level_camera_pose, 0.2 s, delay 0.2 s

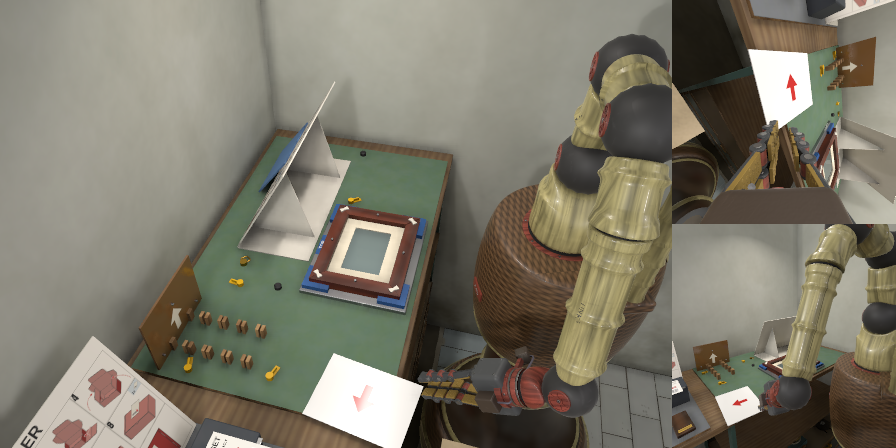R 158 972 563, -67 62 41, -49 -79 37, 17. Base. Camera 1035, -2 69 72, 100 3 0
R539743391433562541451421537017 B500500500

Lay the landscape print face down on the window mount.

R538751384423554534450416522017
